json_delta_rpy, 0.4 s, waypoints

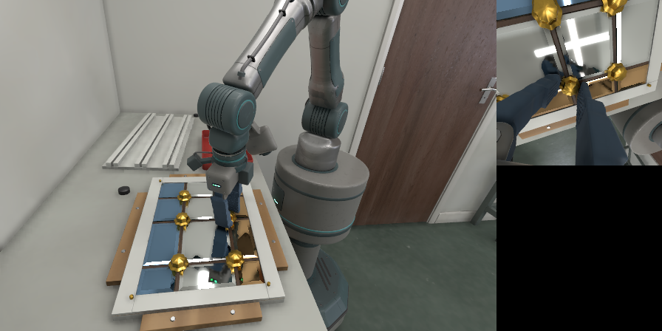R 378 343 37, -10 -17 -98, -47 -86 19, 33. Base. Camera 440 808 405, -17 -86 -48, -99 15 8

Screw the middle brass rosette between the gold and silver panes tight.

{"arm": {"position": {"x": 11.6, "y": -0.2, "z": -0.8}, "rotation": {"roll": -0.4, "pitch": -0.3, "yaw": 50.0}}, "base": {"forward": 0.1, "left": 0.0, "turn_left": 0.0}}
